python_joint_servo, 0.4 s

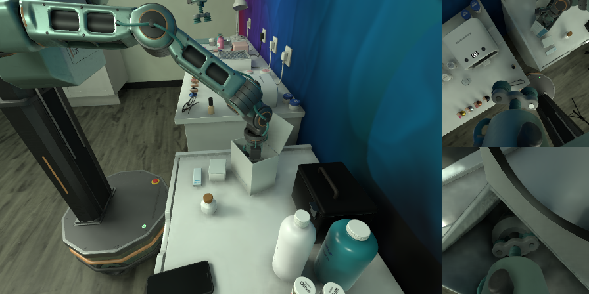R joints 90 -6 -26 48 -33 -37 -56, 670 -258 64, 0 0 -100, 99 -12 0, 0. L joints 141 12 52 98 48 -40 133, 531 66 449, 12 -13 -99, -72 -69 0, 40. Torso joints 644. Camera 547 -803 550, 3 80 -60, 100 -6 -3
right.servo_j([1.574, -0.099, -0.454, 0.835, -0.579, -0.651, -0.975])
right.gripper.move(0.000)
left.servo_j([2.466, 0.209, 0.914, 1.710, 0.843, -0.699, 2.318])
left.gripper.move(0.040)
torso.move(0.644)

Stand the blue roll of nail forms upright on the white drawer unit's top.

right.servo_j([1.719, -0.140, -0.479, 0.990, -0.626, -0.642, -0.980])
